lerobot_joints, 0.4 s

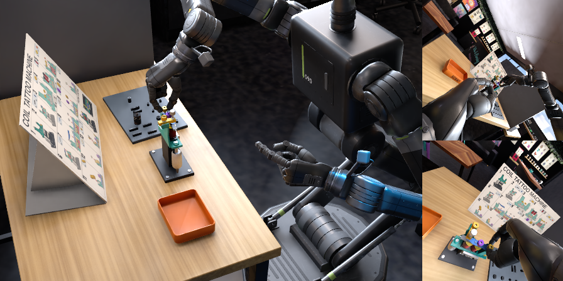R joints 129 19 -101 95 82 -83 86, 541 -25 1018, 0 1 -100, 99 -17 -1, 0, tips 14 36 123, 16 59 125, 6 44 66, -10 41 58, -21 41 53. L joints -16 36 30 138 120 -45 38, 335 199 996, 0 -99 14, -100 0 -2, 0, tips 33 -78 95, 29 -110 121, 6 -40 64, -10 -38 59, -22 -38 54. Torso joints 191. Base. Camera 916 1040 1798, -34 -71 -62, -90 43 0
{"right_j1.pos": 128.6, "right_j2.pos": 18.6, "right_j3.pos": -100.8, "right_j4.pos": 94.9, "right_j5.pos": 81.5, "right_j6.pos": -83.0, "right_j7.pos": 85.8, "right_grip.pos": 0, "right_thumb_x.pos": 14.1, "right_thumb_y.pos": 35.9, "right_thumb_z.pos": 123.3, "right_index_x.pos": 15.8, "right_index_y.pos": 58.9, "right_index_z.pos": 124.6, "right_middle_x.pos": 6.4, "right_middle_y.pos": 43.6, "right_middle_z.pos": 66.0, "right_ring_x.pos": -9.8, "right_ring_y.pos": 40.9, "right_ring_z.pos": 58.4, "right_little_x.pos": -21.4, "right_little_y.pos": 40.8, "right_little_z.pos": 53.2, "left_j1.pos": -16.3, "left_j2.pos": 36.2, "left_j3.pos": 30.0, "left_j4.pos": 137.7, "left_j5.pos": 119.5, "left_j6.pos": -45.1, "left_j7.pos": 37.9, "left_grip.pos": 0, "left_thumb_x.pos": 33.0, "left_thumb_y.pos": -77.7, "left_thumb_z.pos": 94.5, "left_index_x.pos": 28.7, "left_index_y.pos": -109.9, "left_index_z.pos": 121.4, "left_middle_x.pos": 5.6, "left_middle_y.pos": -39.9, "left_middle_z.pos": 64.4, "left_ring_x.pos": -9.7, "left_ring_y.pos": -37.8, "left_ring_z.pos": 58.9, "left_little_x.pos": -22.2, "left_little_y.pos": -37.6, "left_little_z.pos": 54.4, "t1.pos": 191.5, "forward.pos": 0.0, "left.pos": 0.0, "turn_left.pos": 0.0}

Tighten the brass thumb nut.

{"right_j1.pos": 129.0, "right_j2.pos": 2.8, "right_j3.pos": -105.2, "right_j4.pos": 75.8, "right_j5.pos": 91.5, "right_j6.pos": -106.6, "right_j7.pos": 121.5, "right_grip.pos": 0, "right_thumb_x.pos": 16.3, "right_thumb_y.pos": 42.7, "right_thumb_z.pos": 121.4, "right_index_x.pos": 17.0, "right_index_y.pos": 52.7, "right_index_z.pos": 122.4, "right_middle_x.pos": 6.5, "right_middle_y.pos": 44.7, "right_middle_z.pos": 63.1, "right_ring_x.pos": -9.9, "right_ring_y.pos": 41.9, "right_ring_z.pos": 57.0, "right_little_x.pos": -21.4, "right_little_y.pos": 41.8, "right_little_z.pos": 51.6, "left_j1.pos": -16.3, "left_j2.pos": 36.4, "left_j3.pos": 30.0, "left_j4.pos": 137.9, "left_j5.pos": 119.4, "left_j6.pos": -44.9, "left_j7.pos": 38.1, "left_grip.pos": 0, "left_thumb_x.pos": 33.0, "left_thumb_y.pos": -77.6, "left_thumb_z.pos": 95.1, "left_index_x.pos": 28.3, "left_index_y.pos": -109.8, "left_index_z.pos": 121.4, "left_middle_x.pos": 5.6, "left_middle_y.pos": -40.0, "left_middle_z.pos": 64.3, "left_ring_x.pos": -9.7, "left_ring_y.pos": -37.1, "left_ring_z.pos": 58.9, "left_little_x.pos": -22.0, "left_little_y.pos": -38.0, "left_little_z.pos": 54.1, "t1.pos": 191.3, "forward.pos": 0.0, "left.pos": -0.1, "turn_left.pos": 0.0}
